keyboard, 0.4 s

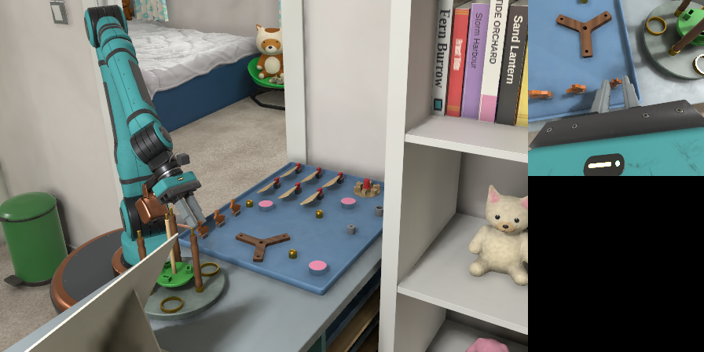R -199 665 1203, 48 73 -49, -55 -19 -81, 22. Camera 1494, -2 42 91, 100 6 0

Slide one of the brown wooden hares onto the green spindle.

> d1 r6 s1 x15
